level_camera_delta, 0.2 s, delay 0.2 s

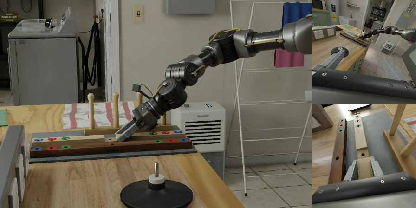R -109 451 1408, -77 62 -15, -19 0 98, 37. L 333 190 870, -52 24 82, 84 -4 54, 110. Camera 1389, 0 24 97, 100 0 0

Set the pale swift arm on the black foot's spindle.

R501486500500500500489 L500500500
